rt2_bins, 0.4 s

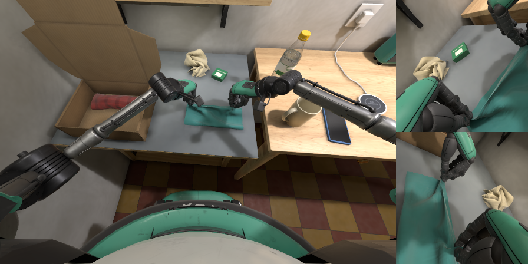R 506 -148 45, 4 5 -100, 64 77 6, 0, tips 15 43 121, 18 55 126, 5 41 122, -13 47 121, -28 49 109. L 525 32 44, 7 -2 -100, -90 43 -7, 0, tips 13 -43 125, 23 -47 125, 5 -51 126, -13 -47 122, -28 -49 110. Base. Head 0 55. Camera 128 0 543, 46 0 -89, 0 -100 0

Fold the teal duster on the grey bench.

0 131 128 122 128 128 128 254 128 128 128 128 128 128 128 128 128 128 128 128 128 128 128 132 128 122 128 128 128 255 128 128 128 128 128 128 128 128 128 128 128 128 128 128 128 128 128 128 128 128
